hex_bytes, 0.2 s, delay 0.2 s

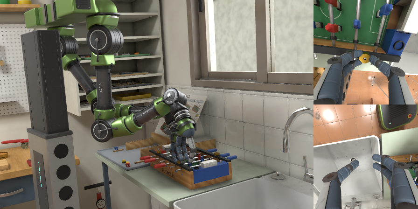R 90 391 1311, 0 100 0, -40 0 91, 31, tips 0 -24 145, 12 24 146, -12 24 146. L 74 475 1553, 1 100 -2, 50 -2 -87, 13, tips 0 16 144, 12 -15 146, -12 -14 146. Base. Camera 589, -1 13 99, 100 7 0

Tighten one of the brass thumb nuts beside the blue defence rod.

800800800800800800BFF80080080080080080080080080080080080080D7F4833FFC80081380A8008008008007EA809800800800
